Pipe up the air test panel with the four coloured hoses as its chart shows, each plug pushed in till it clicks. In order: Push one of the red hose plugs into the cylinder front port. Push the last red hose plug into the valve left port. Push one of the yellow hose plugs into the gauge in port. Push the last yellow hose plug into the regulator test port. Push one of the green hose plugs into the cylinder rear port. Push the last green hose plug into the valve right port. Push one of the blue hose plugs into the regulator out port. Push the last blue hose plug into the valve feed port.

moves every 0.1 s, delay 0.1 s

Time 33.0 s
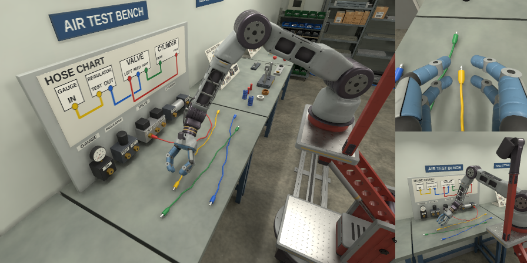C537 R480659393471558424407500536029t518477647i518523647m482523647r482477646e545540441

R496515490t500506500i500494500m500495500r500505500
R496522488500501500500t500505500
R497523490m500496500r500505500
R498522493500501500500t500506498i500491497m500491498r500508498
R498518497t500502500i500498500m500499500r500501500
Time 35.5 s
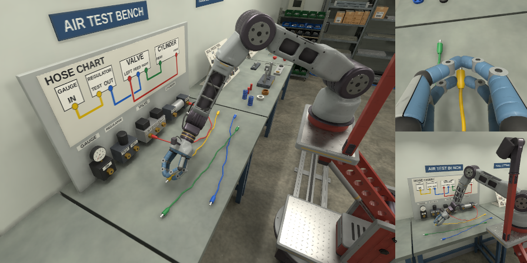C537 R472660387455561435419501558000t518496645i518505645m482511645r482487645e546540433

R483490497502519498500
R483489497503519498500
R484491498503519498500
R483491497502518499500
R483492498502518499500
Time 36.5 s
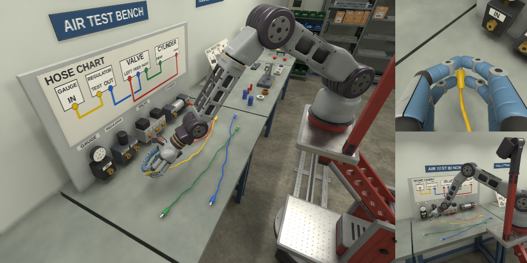C537 R453652386428566479472500596000t518496645i518505645m482511645r482487645e552534416

R483498498501516502500
R483500498500517502500
R483501498500518502500
R481500498501518503500
R481501498501519503500
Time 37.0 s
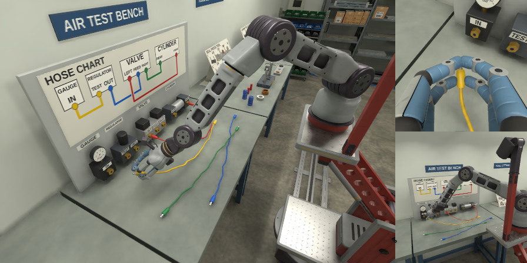C537 R444651385424564501501499600000t518496645i518505645m482511645r482487645e551540408

R481502497501519503500
R481502497500519503500
R481502497500519503500
R480504499501518503500
R478510501501515503500r500537477
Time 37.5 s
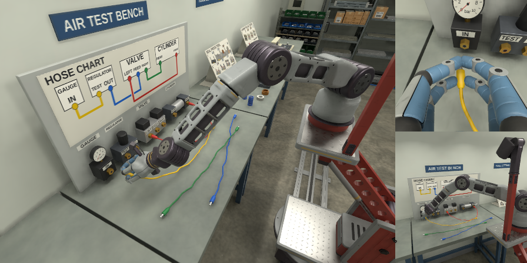C537 R434652384425561527534500594000t518496645i518505645m482511645r482487645e549554399

R479515503500511502500
R483516505
R488513505500502501500
R494507503
hold
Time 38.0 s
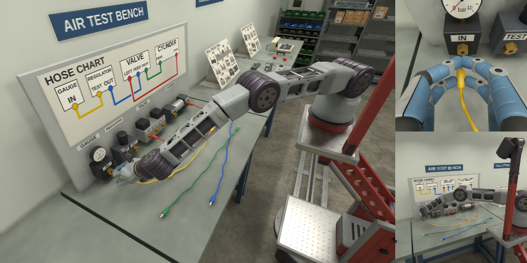C537 R425659387429559537546500589000t518496645i518505645m482511645r482487645e546576398

hold
hold
hold
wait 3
R495500505499500499500
R490500510499501498500
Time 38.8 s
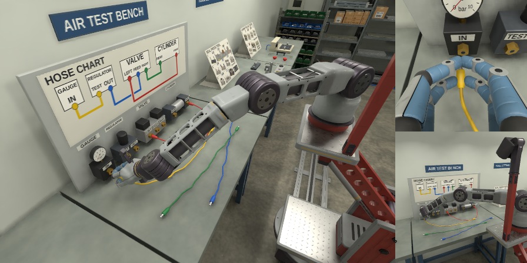C537 R425659387428559537546500589000t518496645i518505645m482511645r482487645e546577398

R488501511499502498500
R490501508499501498500
R491500506
R492499505
R493500504
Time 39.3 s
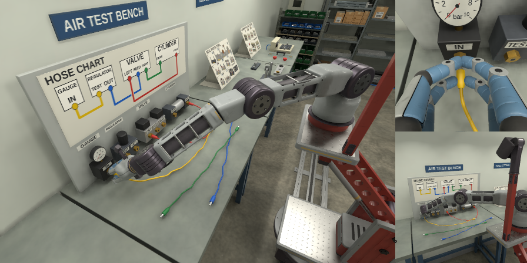C537 R420659391431562537548500588000t518496645i518505645m482511645r482487645e544584401

R493500504
hold
R497500502
hold
hold
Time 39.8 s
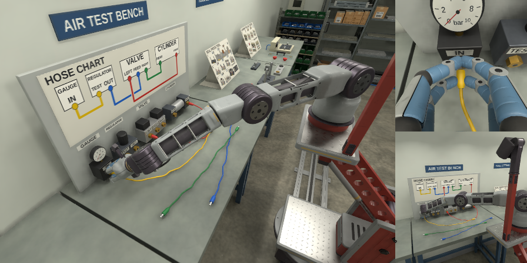C537 R418659392431562537547500588000t518496645i518505645m482511645r482487645e544589402

hold
R495499503
R491499505
R491500506e503541506
R492499506e505546506
